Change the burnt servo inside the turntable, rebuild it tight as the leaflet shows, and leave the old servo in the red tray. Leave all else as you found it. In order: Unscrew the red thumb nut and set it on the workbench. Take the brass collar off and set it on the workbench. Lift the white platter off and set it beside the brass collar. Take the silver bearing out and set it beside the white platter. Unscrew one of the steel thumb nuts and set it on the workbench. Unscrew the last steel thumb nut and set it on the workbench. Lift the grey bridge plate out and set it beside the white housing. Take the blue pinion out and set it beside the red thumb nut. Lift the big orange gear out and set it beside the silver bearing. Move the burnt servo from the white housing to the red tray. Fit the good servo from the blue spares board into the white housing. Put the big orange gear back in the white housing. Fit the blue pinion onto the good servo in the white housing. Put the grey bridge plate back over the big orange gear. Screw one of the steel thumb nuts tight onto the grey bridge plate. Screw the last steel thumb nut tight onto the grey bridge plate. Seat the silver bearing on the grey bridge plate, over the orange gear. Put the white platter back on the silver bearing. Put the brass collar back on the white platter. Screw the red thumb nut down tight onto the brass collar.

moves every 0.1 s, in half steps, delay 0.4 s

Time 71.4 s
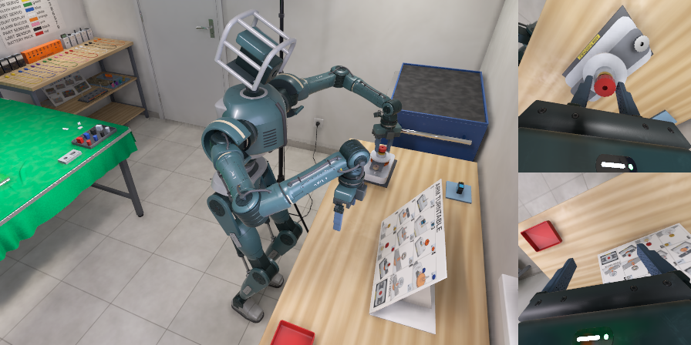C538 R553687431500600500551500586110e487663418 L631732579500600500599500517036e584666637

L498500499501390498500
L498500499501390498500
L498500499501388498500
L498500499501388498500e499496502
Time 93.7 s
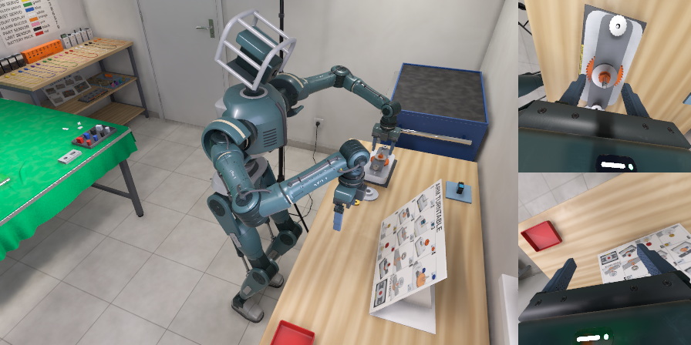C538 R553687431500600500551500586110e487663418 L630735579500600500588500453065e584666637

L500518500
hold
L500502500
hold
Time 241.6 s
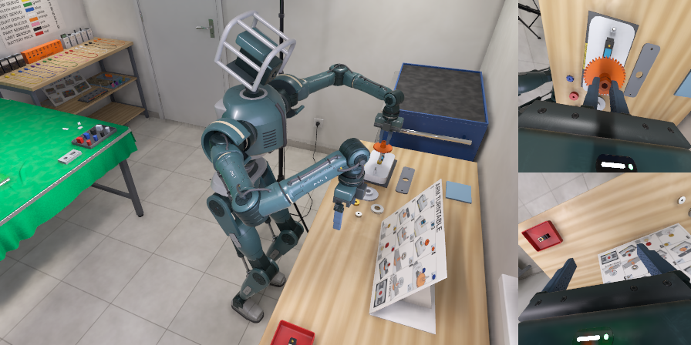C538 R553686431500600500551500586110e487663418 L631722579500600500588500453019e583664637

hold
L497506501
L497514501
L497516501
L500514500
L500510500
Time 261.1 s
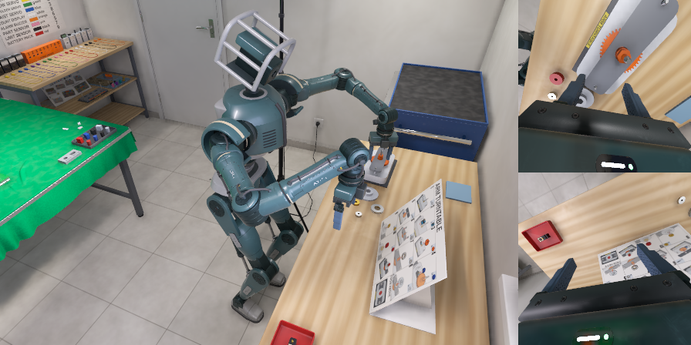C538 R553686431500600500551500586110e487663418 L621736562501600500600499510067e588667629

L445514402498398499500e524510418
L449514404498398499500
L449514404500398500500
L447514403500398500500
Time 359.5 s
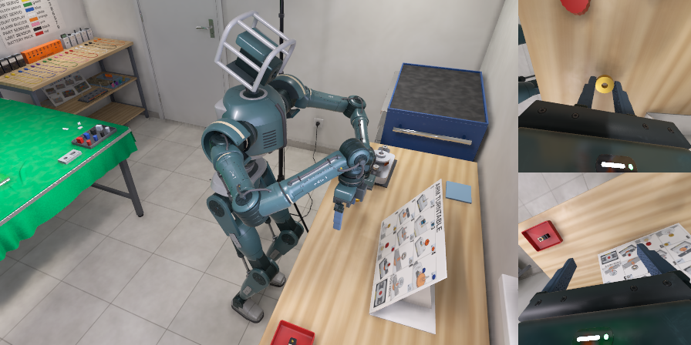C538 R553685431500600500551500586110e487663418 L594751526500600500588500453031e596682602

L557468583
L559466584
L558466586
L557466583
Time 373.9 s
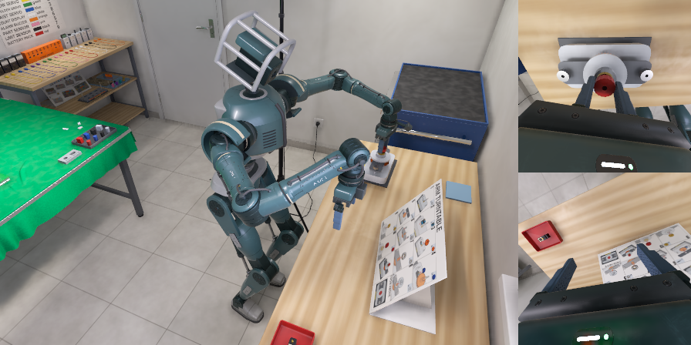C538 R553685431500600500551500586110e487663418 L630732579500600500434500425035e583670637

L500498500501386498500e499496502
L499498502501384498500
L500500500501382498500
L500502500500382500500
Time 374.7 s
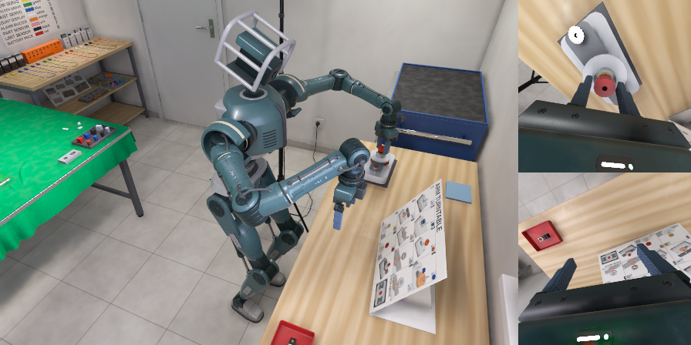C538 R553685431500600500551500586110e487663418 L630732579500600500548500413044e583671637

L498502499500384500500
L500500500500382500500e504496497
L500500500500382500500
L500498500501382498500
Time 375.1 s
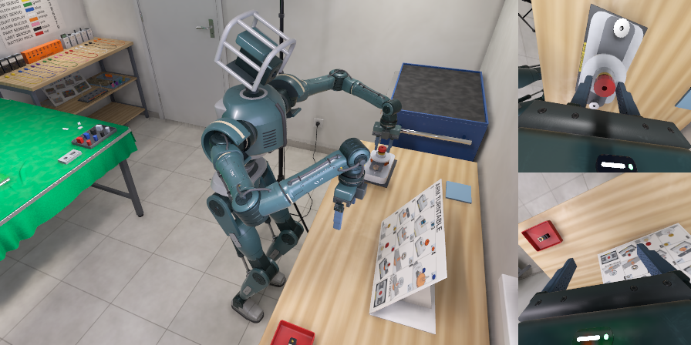C538 R553685431500600500551500586110e487663418 L630732579500600500598500482044e583671637

L500500500501384498500
L500500500500384500500
L500500500500382500500
L500500500501384498500e500496500
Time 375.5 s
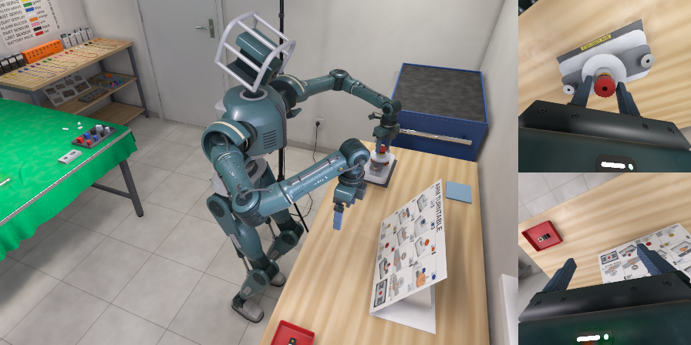C538 R553685431500600500551500586110e487663418 L630732579500600500576500565044e583671637

L500500500501382498500
L500498500498382499500
L500500500500384500500
L500500500501384498500
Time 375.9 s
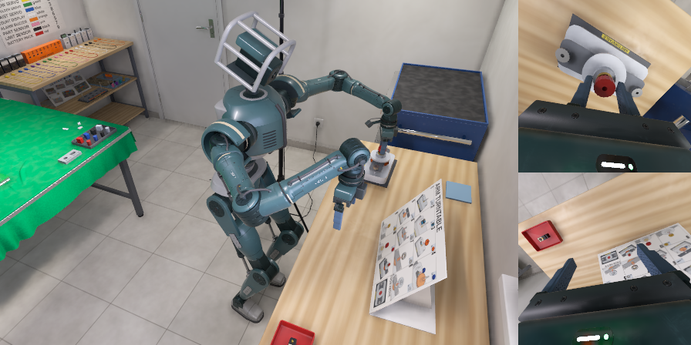C538 R553685431500600500551500586110e487663418 L630732579500600500499500600044e583671637

L500500500501382498500e499496502
L500500500501382498500
L500498500501384498500
L500500500500392500500
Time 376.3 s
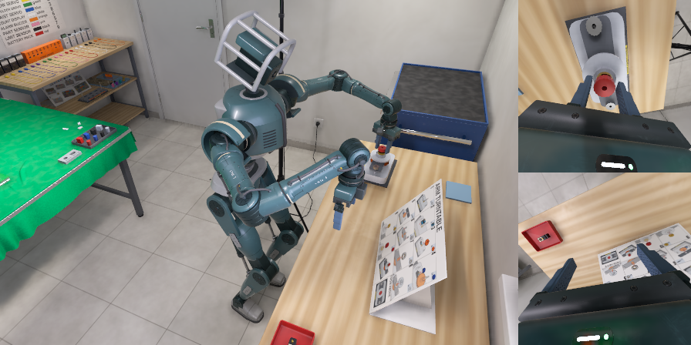C538 R553685431500600500551500586110e487663418 L630732579500600500422500563044e583672637

L500500500500430500500
hold
hold
hold
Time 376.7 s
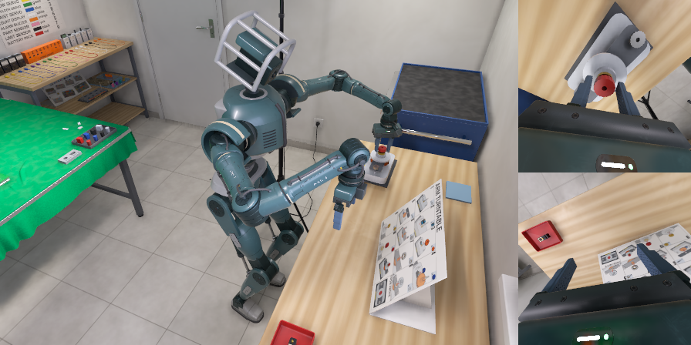C538 R553685431500600500551500586110e487663418 L630732579500600500402500480044e583671637

L500500500500512500480
L500500500500528500500
L500500500500564500500
L500500500499598502500e499496502
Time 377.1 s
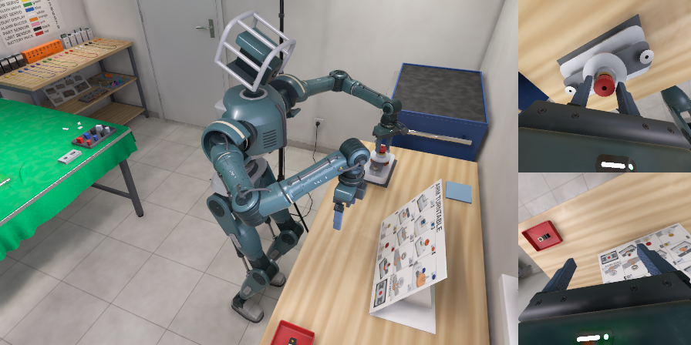C538 R553685431500600500551500586110e487663418 L630732579499600500408500461044e583672637

L500500500499614502500
L500500500499616502500
L500500500499618502500
L500500500499618502500e499496502
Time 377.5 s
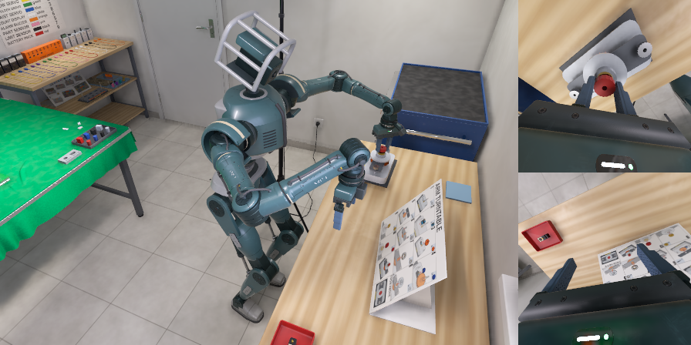C538 R553685431500600500551500586110e487663418 L630732579500600500400500495035e583671637

L500500500501618503500
L500500500501618503500
L500500500501616503500
L500500500501616503500
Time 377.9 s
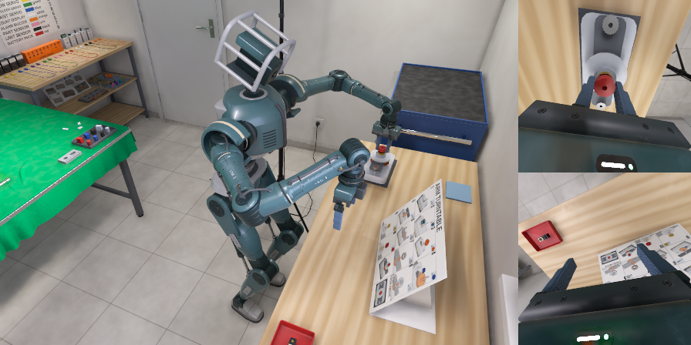C538 R553685431500600500551500586110e487663418 L630732579501600500432500574035e582671637

L500500500501616503500e504494495
L500500500501616503500
L500500500501618503500
L500500500501618503500
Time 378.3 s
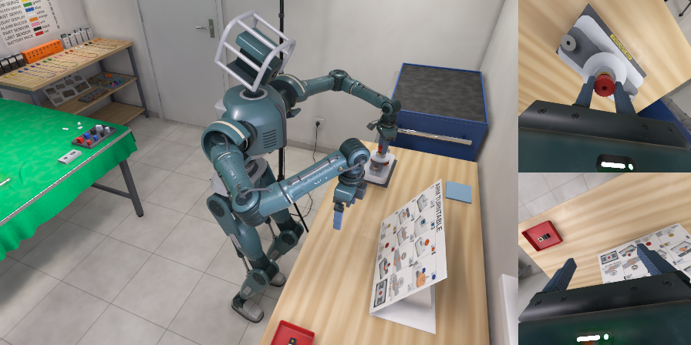C538 R553685431500600500551500586110e487663418 L630732579501600500504500600035e582671637

L500500500501618503500
L500500500499616502500
L500500500499616502500e500496500
L500500500501618503500
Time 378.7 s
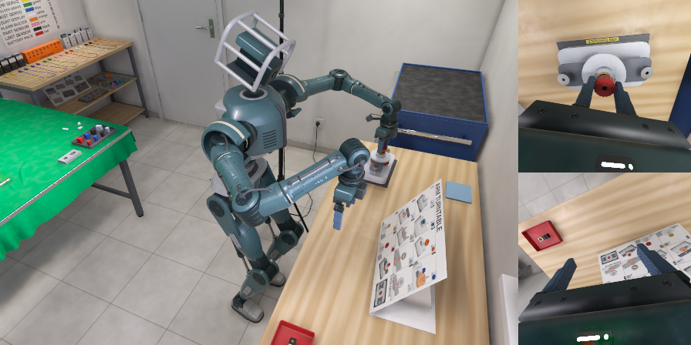C538 R553685431500600500551500586110e487663418 L630732579500600500585500552034e583671637

L500500500501618503500
L500500500501618503500
L500500500501618503500
L500500500501618503500e504494497
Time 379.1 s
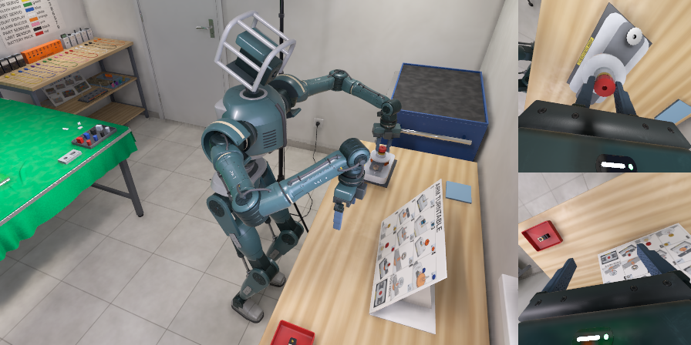C538 R553685431500600500551500586110e487662418 L630732579501600500595499467034e583670637

L500500500501618503500
L500500500501618503500
L500500500502618501500
L500500500502608501500
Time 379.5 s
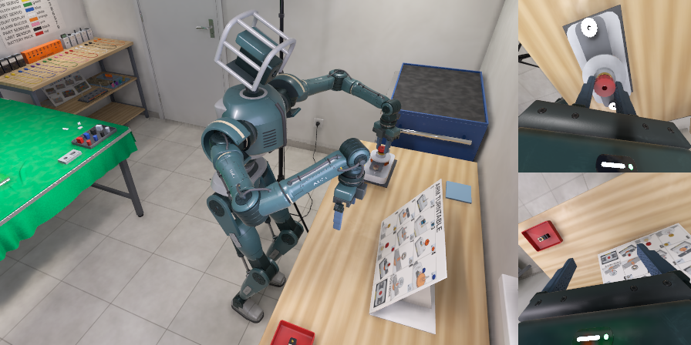C538 R553685431500600500551500586110e487663418 L630732579501600499534499406034e582670637

L500500500502568501500
hold
hold
hold
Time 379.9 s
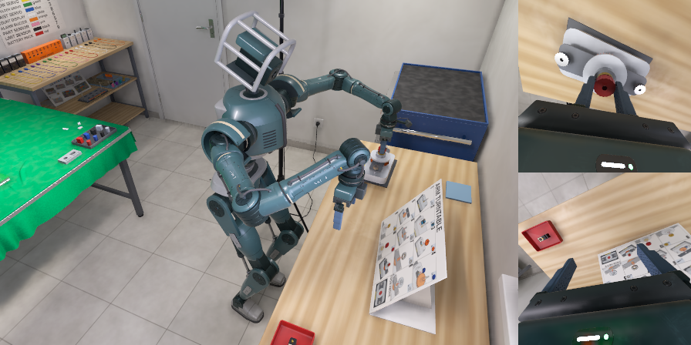C538 R553685431500600500551500586110e487663418 L630732579500600499450500413034e583670637

L500500500502490501514
L500500500502472501509
L500500500501436498500
L499500502501402498500e499496502
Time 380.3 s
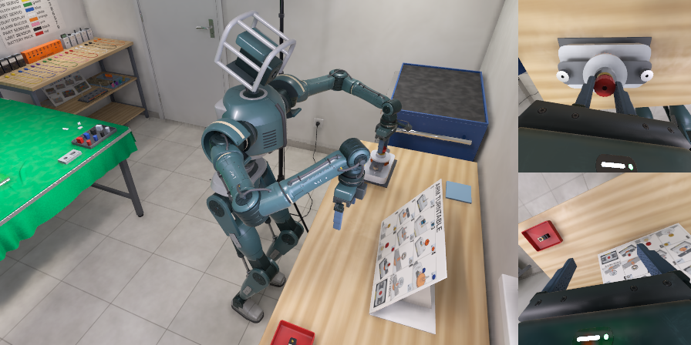C538 R553685431500600500551500586110e487663418 L630732579500600500434500425034e583670637

L499500502500386500500
L500500500500382500500
L500502500501382498500
L500500500501382498500e500498500
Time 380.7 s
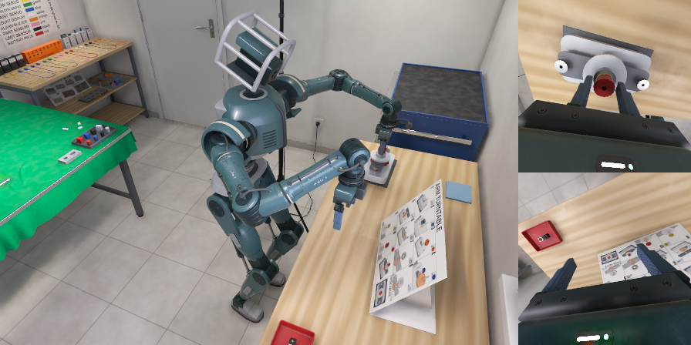C538 R553685431500600500551500586110e487663418 L630732579500600500473500404043e583670637

L500500500500384500500
L500500500500384500500
L498500499500384500500
L500500500501382498500
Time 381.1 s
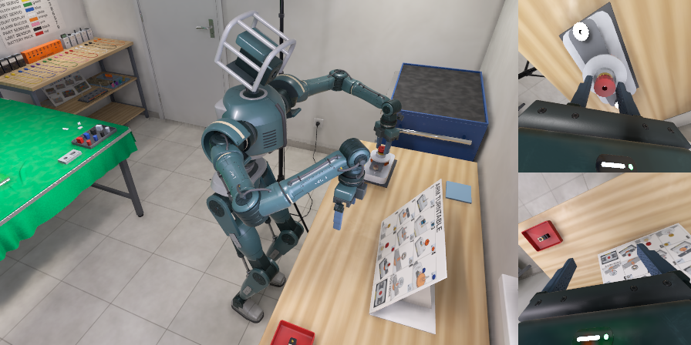C538 R553685431500600500551500586110e487663418 L630732579500600500558500419043e583670637

L500500500501382498500e504494497
L500500500500384500500
L500498500500384500500
L500500500500382500500
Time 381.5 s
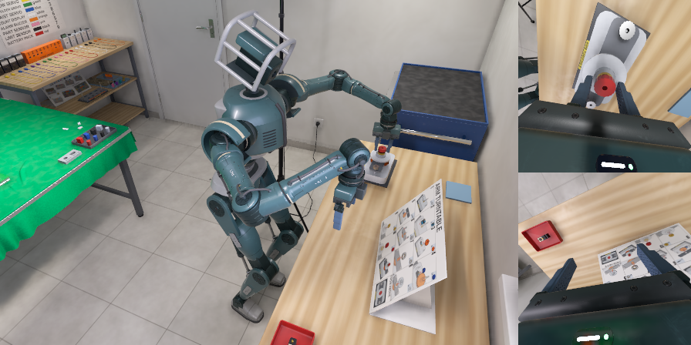C538 R553685431500600500551500586110e487663418 L630732579500600500600500493043e582671637

L500500500501382498500
L500500500501382498500
L500500500500384500500
L500502500500384500500e499494502
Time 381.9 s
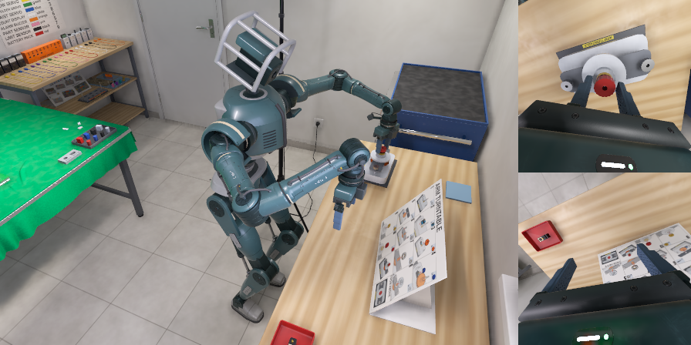C538 R553685431500600500551500586110e487663418 L630732579500600500569500572043e583671637

L500500500501384498500
L500498500501382498500
L500500500500382500500
L500500500498384499500
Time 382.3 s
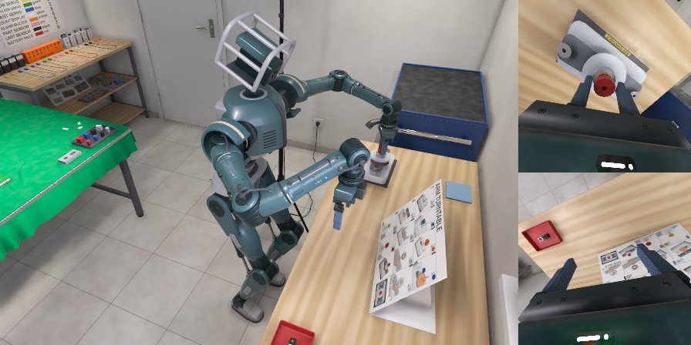C538 R553685431500600500551500586110e487663418 L630732579500600500488500599043e583671637

L500500500501384498500
L500500500501382498500
L500500500501384498500e499496502
L500502500501392498500
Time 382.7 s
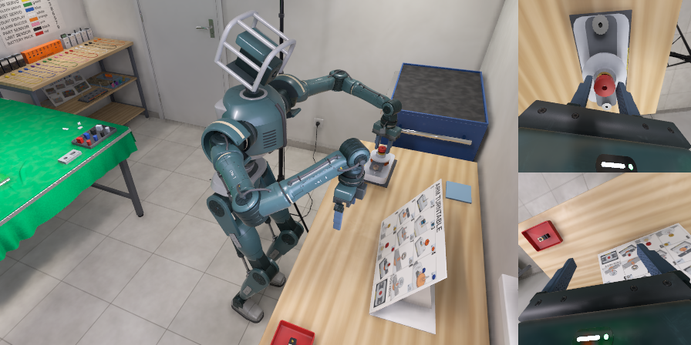C538 R553685431500600500551500586110e487663418 L630732579499600500422500563043e583671637

L500500500500432500500
L500500500500476500500
hold
hold
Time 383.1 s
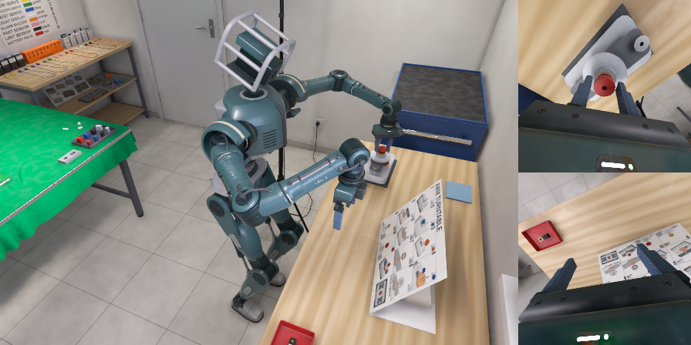C538 R553685431500600500551500586110e487663418 L630732579500600500404500471043e583671637

L500500500500512500480
L500500500500530500500
L500500500499564502500
L500500500499598502500
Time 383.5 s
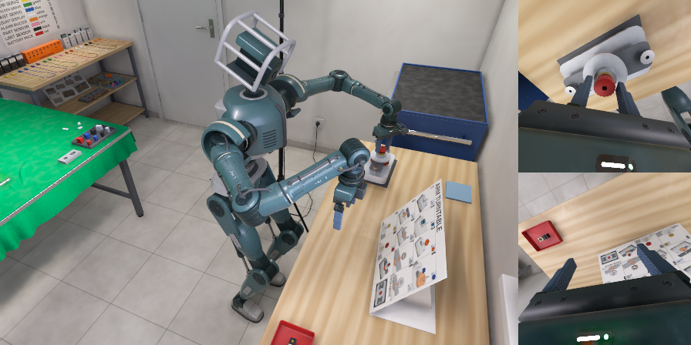C538 R553685431500600500551500586110e487663418 L630732579500600500408500461043e583671637

L500500500499614502500
L500500500499616502500e499496502
L500500500499618502500
L498500499501618503500
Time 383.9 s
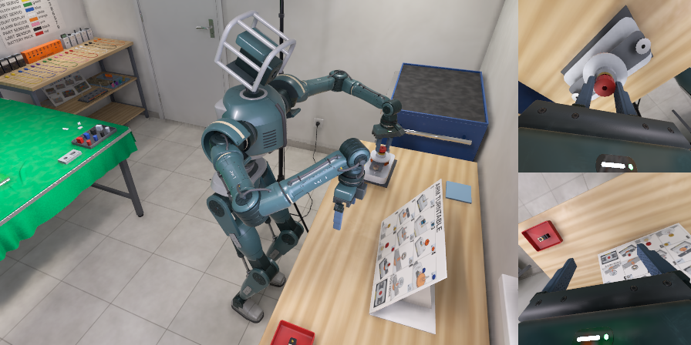C538 R553685431500600500551500586110e487663418 L630732579500600500400500506035e583672637

L498500499501616503500
L498500499501616503500e504494495
L498500499501618503500
L500500500501616503500
